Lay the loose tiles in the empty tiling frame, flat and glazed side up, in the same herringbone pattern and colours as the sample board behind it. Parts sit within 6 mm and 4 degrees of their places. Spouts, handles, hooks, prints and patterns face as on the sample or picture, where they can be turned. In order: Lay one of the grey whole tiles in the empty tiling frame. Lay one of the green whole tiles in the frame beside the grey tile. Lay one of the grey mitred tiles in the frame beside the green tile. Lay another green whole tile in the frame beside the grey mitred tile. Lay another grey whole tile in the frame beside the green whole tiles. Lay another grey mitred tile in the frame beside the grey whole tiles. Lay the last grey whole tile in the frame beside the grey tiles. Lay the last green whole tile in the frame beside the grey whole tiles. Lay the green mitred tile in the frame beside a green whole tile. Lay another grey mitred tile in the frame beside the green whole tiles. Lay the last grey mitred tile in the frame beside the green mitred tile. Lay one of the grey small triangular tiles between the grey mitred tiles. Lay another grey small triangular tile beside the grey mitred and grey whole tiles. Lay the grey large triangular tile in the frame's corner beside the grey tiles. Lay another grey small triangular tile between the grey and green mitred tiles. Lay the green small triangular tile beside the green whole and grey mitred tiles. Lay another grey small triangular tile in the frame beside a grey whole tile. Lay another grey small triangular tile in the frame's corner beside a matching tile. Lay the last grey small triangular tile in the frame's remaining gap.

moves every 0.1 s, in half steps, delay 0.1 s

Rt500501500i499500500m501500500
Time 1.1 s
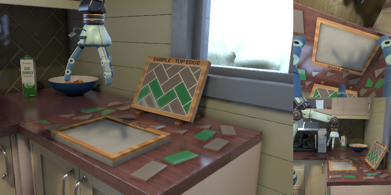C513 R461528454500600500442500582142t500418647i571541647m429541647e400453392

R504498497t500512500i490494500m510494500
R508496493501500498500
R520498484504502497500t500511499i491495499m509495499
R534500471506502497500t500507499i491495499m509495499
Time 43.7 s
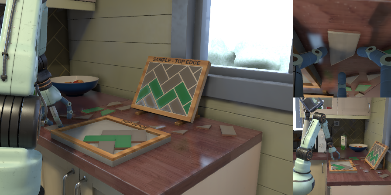C513 R414580506525594523464487592066t500459646i535521646m464520646e425459435

Rt500511500i491494500m510495500
hold
Rt500512500i490494500m510494500
Rt500501500i498499500m502499500
Rt500505498i494496498m506497498
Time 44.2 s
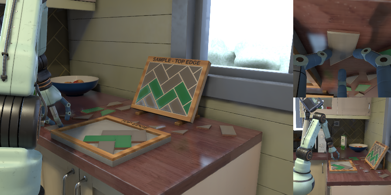C513 R414580506525594523464487592046t500470647i527516646m474515646e426459435

Rt500507497i491494497m508496497
R502496501t500508498i491494497m508495497
R503482499t500508498
R516462495501506498500
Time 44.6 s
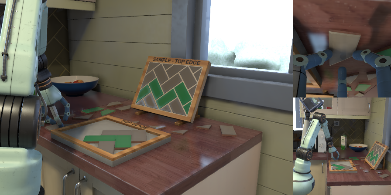C513 R414579506525594523464487592039t500470646i524518646m481511644e426459435

R537444491499514497500
R564446483498522499500
R593458477500528500500
R612476471500532500500
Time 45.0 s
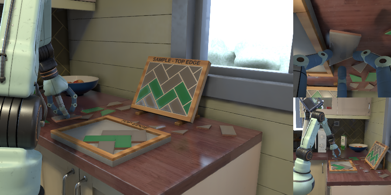C513 R424569504528594520475487596038t500471646i524519646m482510643e430456428

R620490471498534499500
R619498472498532499500
R620500471498532499500
R620500471499532497500
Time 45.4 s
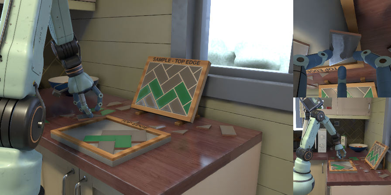C513 R450567498531594512499488599038t500471646i524519646m482510643e436454422

R620500471499534497500
R614500472498532499500
R601502476498528499500
R577508481499522497500
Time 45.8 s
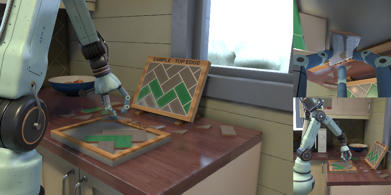C513 R475567492533594504522489597038t500471646i524519646m482510643e441454421

R547514490499514497500
R523512497
R507508499
hold
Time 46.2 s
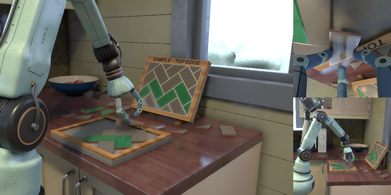C513 R484569489534594500530489595038t500471646i524519646m482510643e444455423

hold
hold
R500504500501500503500
R501508498
R503510499499500502500
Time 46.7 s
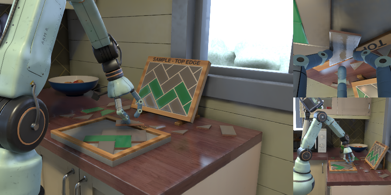C513 R484570489533594501530489595038t500471646i524519646m482510643e444455423

R500512500499500502500
R499514502
R500512500
R505508498
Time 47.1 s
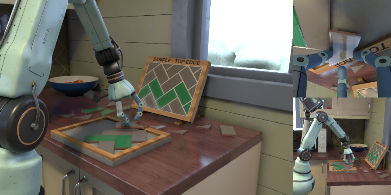C513 R484572489532595500531490595038t500471646i524519646m482510643e445456425

R510504499
hold
hold
hold
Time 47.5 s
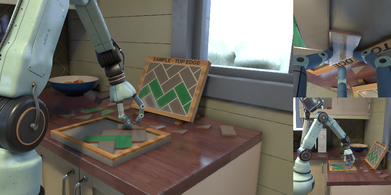C513 R485574489532595500530490595038t500471646i524519646m482510643e446457426

R500498500t500506498i495493498m499501501
R501496498t500499499i501497499m492505502
R500492500t500491500i508501500m485509503
R500488500500498500500t500489501i511503501m484509503
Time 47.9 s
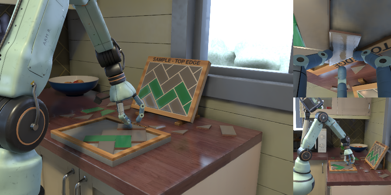C513 R485573489532595500530489595039t500470646i524518646m481511644e446457425

R504482500t500490501i510504501
R518478501500494500500i506502501
R547480506500482500500t500498500
R578484512500468500500i501500500
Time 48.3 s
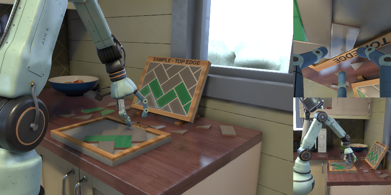C513 R487570489532595501528489595064t500459647i535521647m466520647e445456423

R606492516501456498500
R620496519503450499500
R626500520503448499500
R627500519501448498500
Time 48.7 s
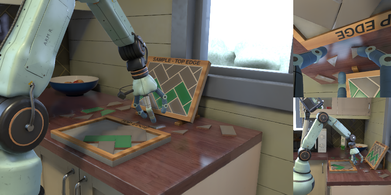C513 R508567493530595511499489599066t500459647i535521647m465520647e452458425

R630498518502446497500
R629498520502446497500
R629500520501448498500
R629502520501448498500
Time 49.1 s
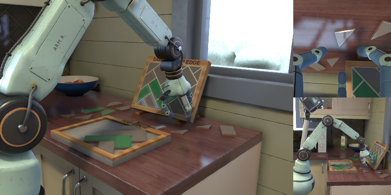C513 R535567498524595523461488591066t500459647i535521647m465520647e466466429

R629502520503448499500
R623504521503448499500
R611518519503452499500
R591534514503460499500
